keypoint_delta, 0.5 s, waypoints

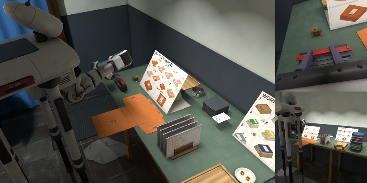R -199 924 1524, 72 60 33, 42 0 -91, 49. Base. Camera 1808, -3 57 82, 100 6 0

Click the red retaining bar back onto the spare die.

R501499500502503490494502511 B500501500
